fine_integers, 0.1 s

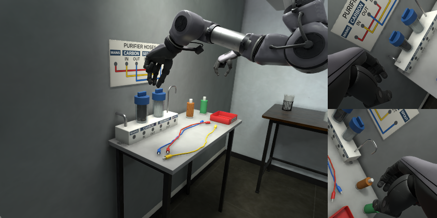R 334 -303 317, 16 -22 -96, 91 40 6, 26, tips 15 26 124, 22 67 125, 5 67 125, -11 40 67, -27 38 60. L 332 305 317, 15 23 -96, -93 35 -6, 25, tips 15 -27 124, 22 -68 126, 5 -67 125, -11 -40 66, -27 -38 60. Base. Camera -129 854 421, 58 -76 -27, -79 -62 4
33440,-30264,31664,15879,24051,-1359,2642,1517,2599,12423,2230,6745,12537,500,6737,12526,-1128,3999,6660,-2705,3769,6002,33184,30513,31676,-16495,23624,1448,2549,1519,-2680,12423,2231,-6762,12562,500,-6696,12532,-1130,-3994,6559,-2705,-3769,6001,0,0,0

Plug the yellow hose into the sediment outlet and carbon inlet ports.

33441,-30263,29764,15881,24050,-1355,2611,1526,2564,12442,2234,6705,12583,500,6702,12542,-1130,4001,6692,-2702,3748,6032,33185,30513,29676,-16494,23624,1442,2585,1524,-2669,12423,2233,-6696,12585,500,-6713,12538,-1128,-3995,6549,-2702,-3749,6031,-18,26,0
